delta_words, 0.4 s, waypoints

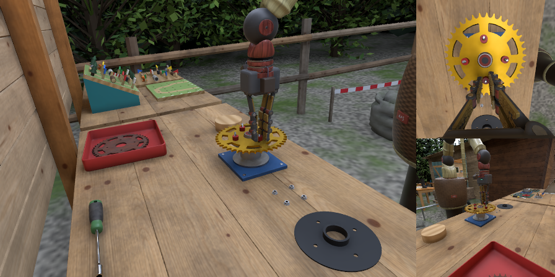R 119 316 707, -1 100 0, 93 1 37, 16. Base. Camera 435, -3 41 91, 100 8 0

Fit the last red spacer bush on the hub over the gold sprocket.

R left 1 down 8 tipaway 0 open 11 B500500500
